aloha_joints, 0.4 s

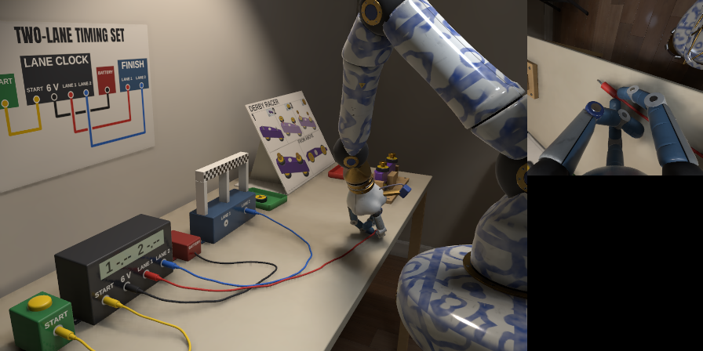R joints 7 42 -25 123 137 -20 124, 347 -295 16, -17 -47 -87, 27 82 -50, 19, tips 0 28 101, 11 6 146, -10 6 146. Torso joints 509. Base. Camera 130 744 475, 43 -85 -30, -89 -45 1
[0.119, 0.727, -0.433, 2.151, 2.385, -0.347, 2.169, 0.13, 0.000, 0.028, 0.101, 0.011, 0.006, 0.146, -0.010, 0.006, 0.146, 0.509, 0.000, 0.000, 0.000]

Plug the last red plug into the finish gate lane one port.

[0.117, 0.734, -0.434, 2.151, 2.385, -0.342, 2.173, 0.00, 0.000, 0.027, 0.099, -0.001, 0.002, 0.139, 0.002, 0.001, 0.139, 0.509, 0.000, 0.000, 0.000]
